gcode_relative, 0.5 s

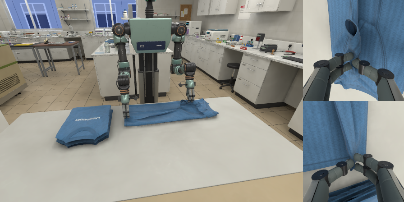R 522 -225 852, 34 0 -94, 94 0 34, 0, tips 0 -7 142, 12 8 145, -12 8 145. L 453 235 894, 34 0 -94, -94 0 -34, 0, tips 0 6 142, 12 -8 145, -12 -9 145. Base. Camera 1351 -172 1412, -87 12 -48, 14 99 -1

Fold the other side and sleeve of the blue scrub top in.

T1 G91 G1 X-9.4 Y-0.2 Z-15.4 A0.1 B-1.3 C0.0 S0.0
T2 G91 G1 X-18.2 Y-0.8 Z-40.6 A0.1 B-1.7 C0.0 S0.0
